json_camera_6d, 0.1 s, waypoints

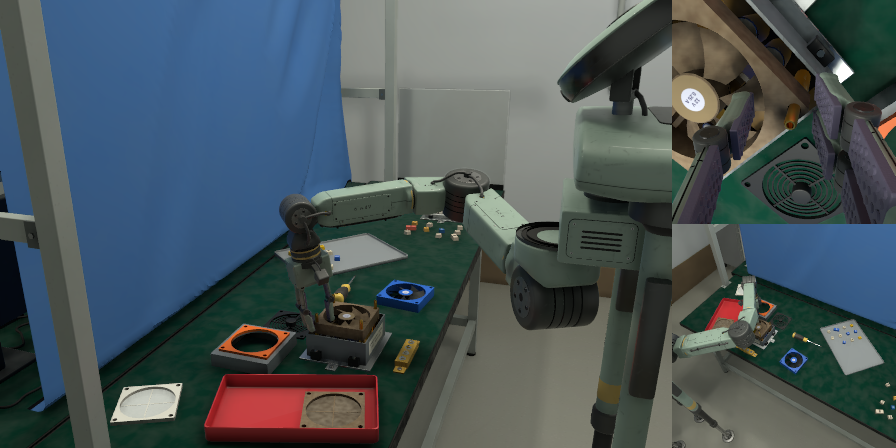R -38 203 1365, 16 91 37, -90 30 -33, 40. Base. Camera 712, -2 -95 -31
{"arm": {"position": [-0.038, 0.203, 1.365], "rotation": [0.415, 0.277, -0.867, -0.895, 0.296, -0.334], "gripper": 0.040}, "base": [0.000, 0.000, 0.000]}

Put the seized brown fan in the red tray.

{"arm": {"position": [-0.038, 0.203, 1.365], "rotation": [0.420, 0.273, -0.866, -0.893, 0.296, -0.340], "gripper": 0.024}, "base": [0.001, 0.000, 0.000]}
